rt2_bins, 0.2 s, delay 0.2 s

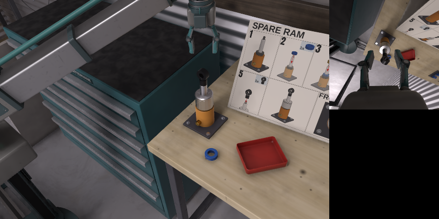R 497 711 1143, 0 0 -100, 85 52 0, 54. Base. Camera 960 117 1646, -54 47 -70, 74 66 -13

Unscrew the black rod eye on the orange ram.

0 135 118 128 128 128 100 111 128 128 128
